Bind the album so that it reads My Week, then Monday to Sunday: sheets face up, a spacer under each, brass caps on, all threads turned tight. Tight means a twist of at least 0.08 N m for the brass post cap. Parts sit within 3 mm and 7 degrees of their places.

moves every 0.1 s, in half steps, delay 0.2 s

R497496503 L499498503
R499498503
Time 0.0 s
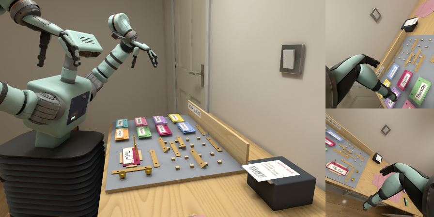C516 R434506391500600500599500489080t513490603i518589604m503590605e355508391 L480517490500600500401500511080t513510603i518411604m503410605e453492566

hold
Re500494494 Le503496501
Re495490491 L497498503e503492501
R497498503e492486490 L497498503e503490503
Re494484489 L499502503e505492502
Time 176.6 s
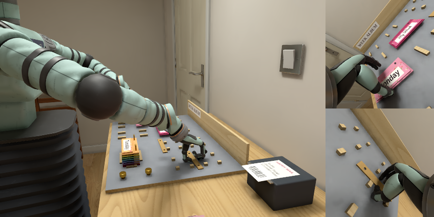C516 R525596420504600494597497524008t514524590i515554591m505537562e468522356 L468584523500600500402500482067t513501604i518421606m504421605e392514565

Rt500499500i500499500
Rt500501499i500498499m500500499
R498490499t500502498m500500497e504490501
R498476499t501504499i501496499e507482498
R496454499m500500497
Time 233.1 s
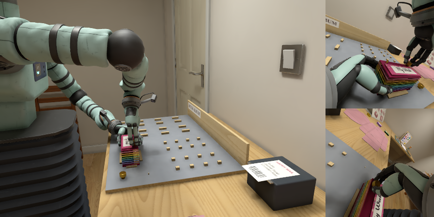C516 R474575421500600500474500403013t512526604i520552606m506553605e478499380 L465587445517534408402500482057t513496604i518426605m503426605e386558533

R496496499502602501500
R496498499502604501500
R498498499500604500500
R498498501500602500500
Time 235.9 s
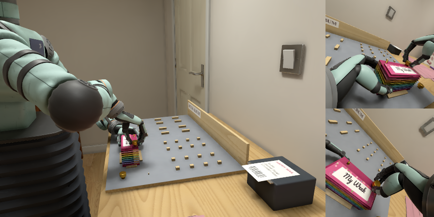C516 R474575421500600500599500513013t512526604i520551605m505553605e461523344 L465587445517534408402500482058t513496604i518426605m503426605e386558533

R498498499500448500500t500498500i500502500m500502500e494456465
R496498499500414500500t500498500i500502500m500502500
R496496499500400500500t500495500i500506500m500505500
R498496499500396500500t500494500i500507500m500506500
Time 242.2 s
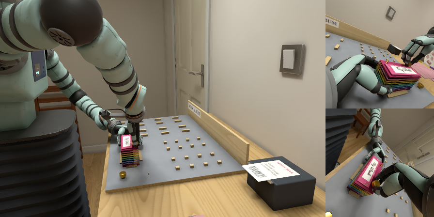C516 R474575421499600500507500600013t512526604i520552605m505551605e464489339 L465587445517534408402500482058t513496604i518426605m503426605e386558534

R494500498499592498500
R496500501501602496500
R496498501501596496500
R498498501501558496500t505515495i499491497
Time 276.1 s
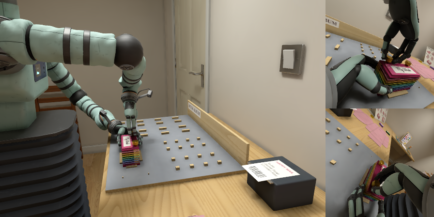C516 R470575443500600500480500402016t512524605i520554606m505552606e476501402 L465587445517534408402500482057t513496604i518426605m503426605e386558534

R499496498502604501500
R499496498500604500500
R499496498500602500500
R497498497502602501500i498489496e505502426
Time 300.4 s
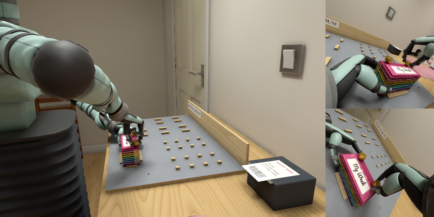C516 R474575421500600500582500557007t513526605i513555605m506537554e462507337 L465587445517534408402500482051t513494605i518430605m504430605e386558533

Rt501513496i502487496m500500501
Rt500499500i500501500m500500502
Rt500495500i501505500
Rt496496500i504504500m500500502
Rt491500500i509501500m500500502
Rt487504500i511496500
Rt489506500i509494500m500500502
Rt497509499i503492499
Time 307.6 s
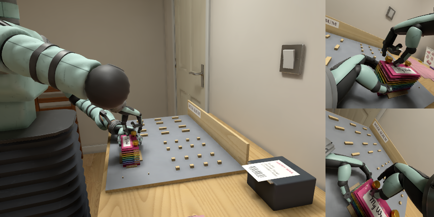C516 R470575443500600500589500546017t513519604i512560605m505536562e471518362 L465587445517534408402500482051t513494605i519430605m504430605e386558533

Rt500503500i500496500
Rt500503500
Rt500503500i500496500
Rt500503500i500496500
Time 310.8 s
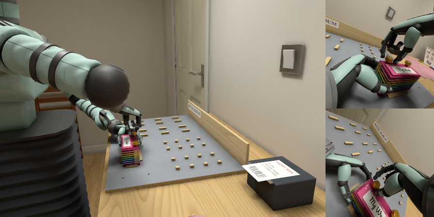C516 R470575443500600500589500546003t500528604i525551605m505537558e471518362 L465587445517534408402500482051t513494605i518430605m504430605e386558533

Rt515510498i494488496
Rt514510498
Rt513510497i495489495m500500501
Rt513511496i495488494
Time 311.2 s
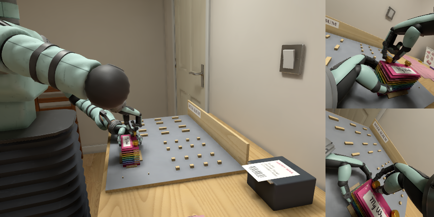C516 R470575443500600500589500546000t503531604i522548605m505537558e471518362 L465587445517534408402500482051t513494605i518430605m504430605e386558533

Rt514512495i495487493
Rt513514494
Ri496486494
Rt514516494i496486494
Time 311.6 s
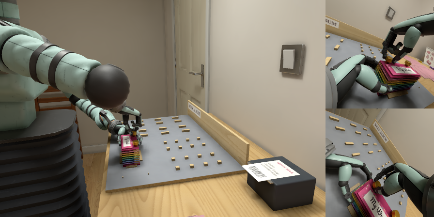C516 R470575443500600500589500546002t504528603i520549605m505537559e471518362 L465587445517534408402500482051t513494605i518430605m504430605e386558533

hold
Rt509498500i495503500
Rt509496500i497505500
Rt508495500i498506500
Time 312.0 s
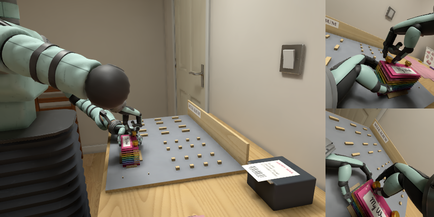C516 R470575443500600500589500546008t508524604i513553605m505537559e471518362 L465587445517534408402500482051t513494605i518430605m504430605e386558533

Rt500497500i502503500 Lt500484499
Rt492500500i508500500
Rt487504500i512496500
Rt488506500i512494500
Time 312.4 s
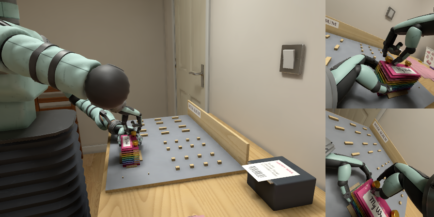C516 R470575443500600500589500546013t511521604i515557605m505537559e471518362 L465587445517534408402500482051t513494605i518430605m504430605e386558533

Rt495508500i505493499
Rt504512499i497489497
Rt511516497i492484494
Rt515511498
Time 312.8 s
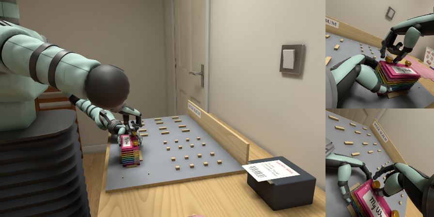C516 R470575443500600500589500546000t501530604i524548604m505537559e471518362 L465587445517534408402500482051t513494605i518430605m504430605e386558533

Ri495489496
Rt514511497i495489495
hold
Rt512513495i495488494
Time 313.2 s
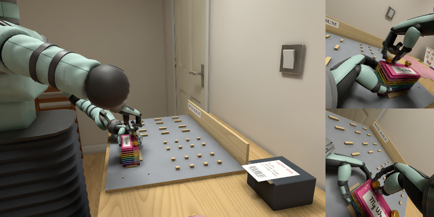C516 R470575443500600500589500546001t505529604i522548604m505537559e471518362 L465587445517534408402500482051t513494605i518430605m504430605e386558533

Rt512515494i495487494
Ri495487494
Rt512516494
Rt513517494i497486494
Rt509516494i498487494
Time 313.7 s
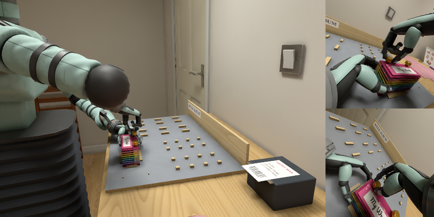C516 R470575444500600500589500546004t505527604i518549604m505537559e471518362 L465587445517534407402500482051t513494605i518430606m504430605e386558533

Rt508510497i498493497
Rt503499499i497503500
Rt500492501i497509501
hold
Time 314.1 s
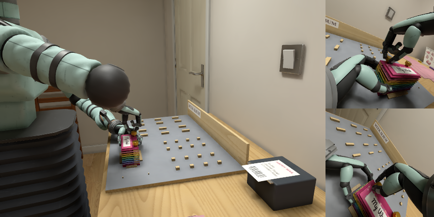C516 R470575444500600500589500546002t514529603i515549604m505537559e471518362 L465586445517534407402500482051t513493605i519430606m504430606e386558533

hold
Rt498498500
Ri501500500
Rt501500500i500499500
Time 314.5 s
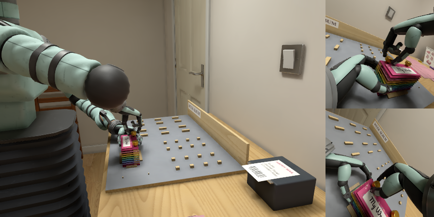C516 R470575443500600500589500546014t514521604i512558605m505537559e471518362 L465587445517534408402500482051t513494605i518430606m504430606e386558533

Rt500500501i500500501m500500502
Rt499500500m500499503
Rt499500500
Rt499506500i500494500m500500502
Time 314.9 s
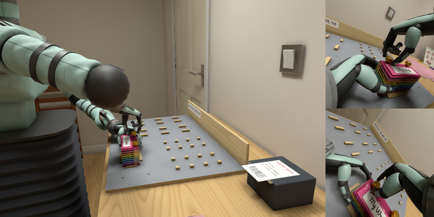C516 R470575443500600500589500546014t513521605i513558606m505537561e471518362 L465587445517534408402500482051t513494605i518430606m504430606e386558533

Rt500505500i501492499
Rt500505500i501492499
Rt500501499i500496499
Rt501514496i502484495m500500498
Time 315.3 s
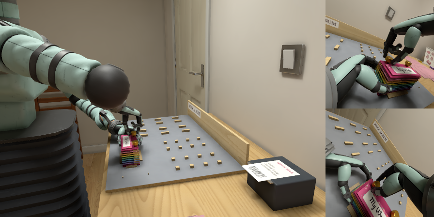C516 R470575443500600500589500546007t513525604i513552606m505537561e471518362 L465587445517534408402500482051t513494605i518430606m504430605e386558533

Rt503526490i505473488m500500497
Rt504532485i507468482
Rm500500497
Rt504532485i507468483
Rm500500497
hold
hold
Ri507468482m500500498
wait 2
Rm500500498
hold
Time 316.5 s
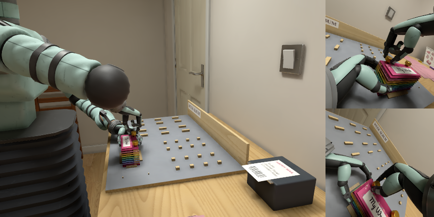C516 R470575443500600500589500546006t513526604i513552606m506537554e471518362 L465587445517534408402500482051t513494605i518430606m504430605e386558533

hold
hold
hold
hold
hold
hold
hold
Lt502485499
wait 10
R498496501500504500500
R498496501500506500500
R498496499500508500500
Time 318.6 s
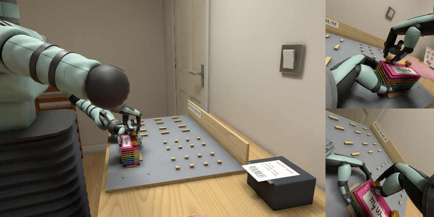C516 R470575443500600500590500544006t513526604i513552605m506537554e471518362 L465587445517534408402500482051t513494605i518430606m504430605e386558533

R498496499500508500500
R498496501500508500500
R498496501500508500500
R498498499500508500500
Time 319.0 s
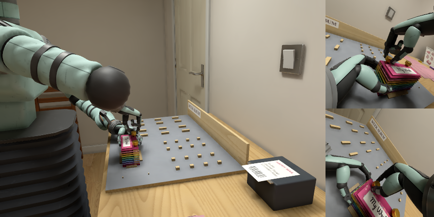C516 R470575443500600500592500539006t512526604i513552605m506537554e471519363 L465587445517534408402500482051t513494605i518430606m504430605e386558533

R498496499500508500500
R498496499500508500500
R498498499500508500500
R498496499500508500500
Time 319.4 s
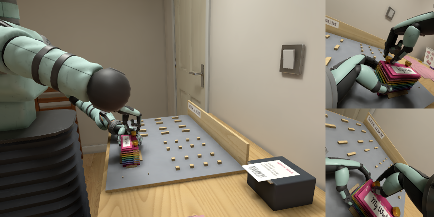C516 R470575443500600500594500533006t511526604i513552605m506537554e471520365 L465587445517534408402500482051t513494605i518430606m504430605e386558533

R498496499500506500500
R498496499500504500500
R498496499498504499500
Rt508532484i507469483m500501499
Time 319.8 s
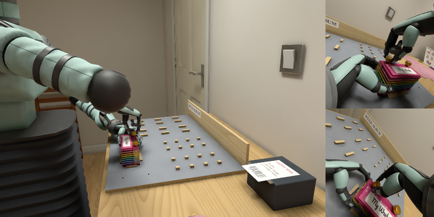C516 R470575443500600500596500530006t511526604i513552605m506537554e471521366 L465587445517534408402500482051t513494605i518430606m504430605e386558533

R498496499500502500500
hold
R499496498501504498500
hold
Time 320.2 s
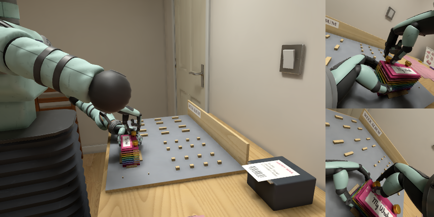C516 R470575443500600500596500528006t511526604i513552605m506538553e471521366 L465587445517534408402500482051t513494605i518430606m504430605e386558533

R498496499500504500500
hold
R498496499500502500500
R498496499500504500500
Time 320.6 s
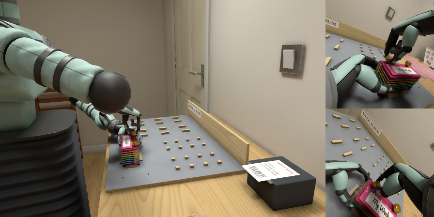C516 R470575443500600500597500526006t510526604i513552605m506538553e471522367 L465587445517534408402500482051t513494605i518430606m504430605e386558533

Lt500484499m501507499
hold
R499496498500504500500t510532484
hold
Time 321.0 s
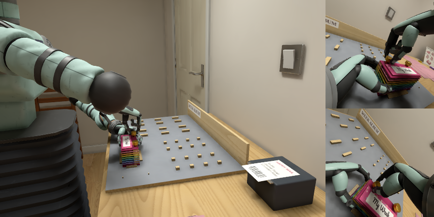C516 R470575443500600500597500524006t510526604i513552605m506538553e471522367 L465587445517534408402500482051t513494605i518430606m504430606e386558533

R498498499500500500500 L498498499500500500500
hold
hold
hold
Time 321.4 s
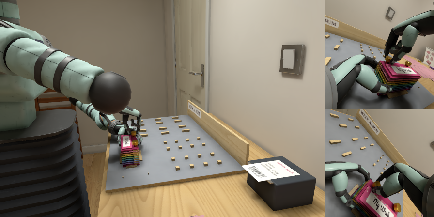C516 R470575443500600500597500524006t511526604i513552605m506538553e471522367 L465587445517534407402500482051t513494605i518430606m504430606e386558533

hold
Rt510531485i506471485
Rt505516495i502485495
Rt500499500i499500500
Ri500501500
Rt500499500i500501500 Lt502484499
Rt501499500i500501500
Rt501497500i500503500
R498496499t502491499i500509499m500500503
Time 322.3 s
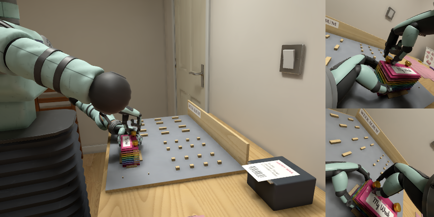C516 R470575443500600500597500523011t510523604i513555606m506538553e471522367 L465587445517534407402500482051t513494605i518430606m504430606e386558533

Rt502491500i500510499m500499505
Ri500507499m500500505
Rt501498500i500503500m500500505
Rm500500504
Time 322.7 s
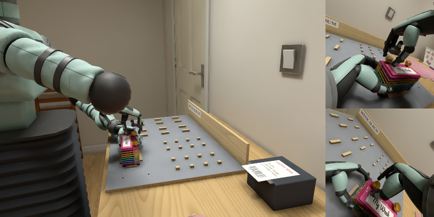C516 R470575443500600500597500523023t512515604i513564605m506537557e471522367 L465587445517534407402500482051t513494605i518430606m504430606e386558533

Rm500499504
Ri500499500
hold
hold
hold
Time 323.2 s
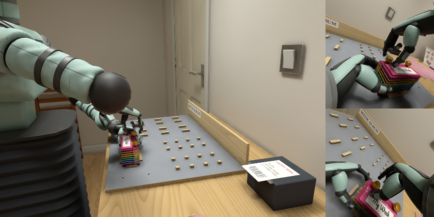C516 R470575443500600500597500523022t512515604i513564605m506537562e471522367 L465587445517534407402500482051t513494605i518430606m504430606e386558533

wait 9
R498498499500496500500
R498498499500492500500
R498496499500490500500
R498496499500490500500
R498498499500490500500
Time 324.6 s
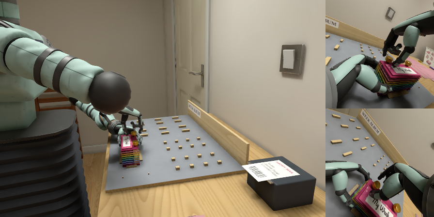C516 R470575443500600500596500528022t512515604i513564605m506537562e471521366 L465587445517534407402500482051t513494605i518430606m504430606e386558533

R498498499500492500500
R498498499500492500500
R498498501500490500500
R498496501500490500500
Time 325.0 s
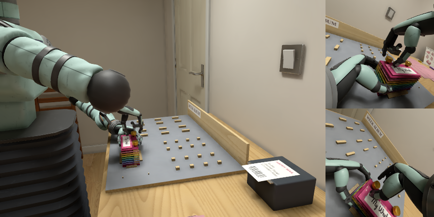C516 R470575443500600500594500534022t512515604i513564605m506537562e471520364 L465587445517534407402500482051t513494605i518430606m504430606e386558533

R498496499501490498500
R499498498500492500500
R498498499500492500500
hold
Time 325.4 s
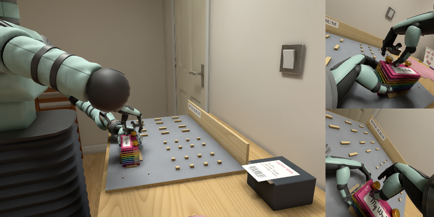C516 R470575443500600500591500541022t512515604i513564605m506537562e471519363 L465587445517534407402500482051t513494605i518430606m504430606e386558533

hold
R501484490500498500500t500497500i500503500 Lt502488499i499509499m499505499
R505470476500494500500t500496500i500504500 Lt501496500i499503500m500502500
R513466456500488500500 Lt500501500i500499500m500499500
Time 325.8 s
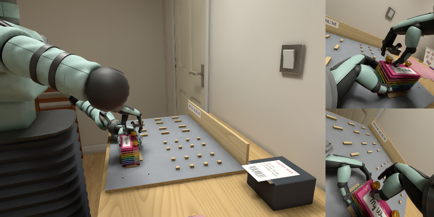C516 R471574443500600500590500544023t512515604i513564605m506537562e471518361 L465587445517534407402500482051t513494605i518430606m504430606e386558533

R520468437500482500500 Lt500501500i500499500
R524468426500478500500e469432406 Lt500502500i500498500m500498500
R525470420499478502500e458424407 L498496501t500502500i500498500m500497500
R526470418499478502500e447424410 L497492512t500506500i500493500m500493500
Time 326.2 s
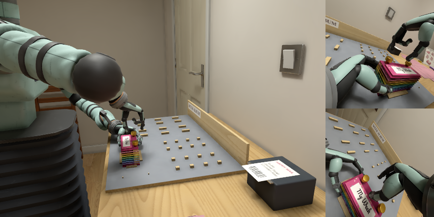C516 R474568432500600500584500554028t512511604i513567605m506537562e467506344 L465587445517534407402500482055t513496605i519428606m504429606e386558533

R525470422500478500500e442426421 L495486526t500507500i499490500m500491500
R521474433500480500500 L491474537t500505500i499493500
R518478445500482500500 L489464545
R509486469 L490454549
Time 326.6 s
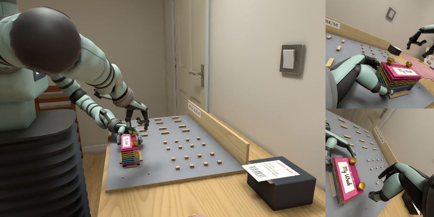C516 R480562414500600500574500567028t512511604i513567605m506537562e454490328 L464585448517534408402500482069t513502605i518420606m504421606e385555538

L491446547
L493450538m499499500
R498498501 L494458527
L496474515
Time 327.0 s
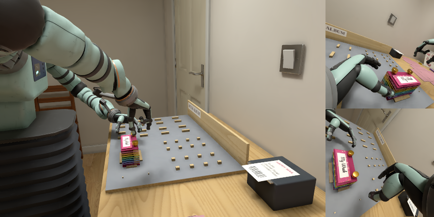C516 R482560408500600500570500572028t512511604i513567605m506537562e451487325 L462575459517534408402500482072t513503605i518418606m504419606e384546549

hold
hold
hold
L498496499
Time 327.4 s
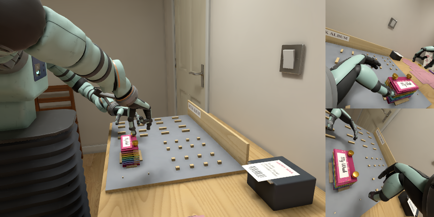C516 R482560408500600500570500571028t512511604i513567605m506537562e451487325 L462571461517534408402500482072t513503605i518418606m503418606e383544551

hold
hold
hold
hold
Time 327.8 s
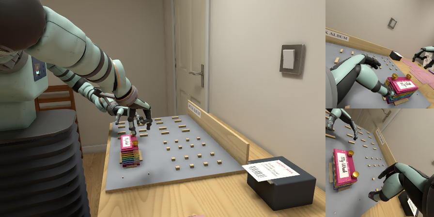C516 R482560408500600500570500571028t512511604i513567605m506537562e451487325 L462571461517534408402500482072t513503605i518418606m503418606e383544551

hold
hold
hold
hold
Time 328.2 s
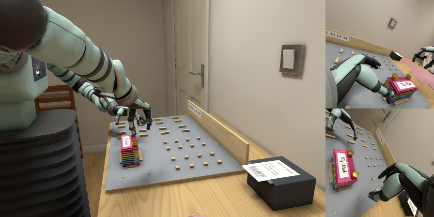C516 R482560408500600500570500571028t512511604i513567605m506537562e451487325 L462571461517534408402500482072t513503605i518418606m503418606e383544551

done
